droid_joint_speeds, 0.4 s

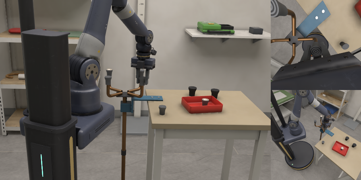R joints 21 28 104 0 49 -21, 408 -133 117, -1 0 -100, 0 -100 0, 34. Torso joints 546. Base. Camera -990 -629 592, 88 34 -33, 37 -93 3

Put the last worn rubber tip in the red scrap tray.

[0.00, 0.00, 0.00, 0.00, 0.00, 0.00, 0.58, 0.000, 0.000, 0.000, 0.000]
